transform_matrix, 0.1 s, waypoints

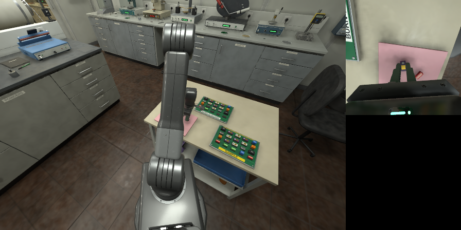R 484 -167 40, 0 0 -100, -90 43 0, 14. Base. Camera -90 -8 737, 66 -6 -75, -9 -100 0
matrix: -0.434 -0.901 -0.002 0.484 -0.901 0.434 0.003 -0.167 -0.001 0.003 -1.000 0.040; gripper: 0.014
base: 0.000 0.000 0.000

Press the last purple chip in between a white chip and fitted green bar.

matrix: -0.434 -0.901 -0.001 0.485 -0.901 0.434 0.002 -0.170 -0.001 0.002 -1.000 0.058; gripper: 0.000
